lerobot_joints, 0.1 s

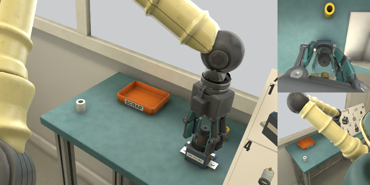R joints 129 -4 -78 131 63 -60 119, 332 -616 872, 0 0 -100, -81 -59 0, 60. Torso joints 459. Camera -217 -425 1353, 84 -4 -54, -1 -100 5
{"j1.pos": 128.9, "j2.pos": -4.4, "j3.pos": -77.8, "j4.pos": 130.9, "j5.pos": 62.7, "j6.pos": -60.1, "j7.pos": 119.0, "grip.pos": 53, "t1.pos": 459.2}

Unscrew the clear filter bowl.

{"j1.pos": 123.9, "j2.pos": -5.1, "j3.pos": -80.9, "j4.pos": 131.0, "j5.pos": 66.1, "j6.pos": -64.8, "j7.pos": 143.7, "grip.pos": 53, "t1.pos": 459.8}
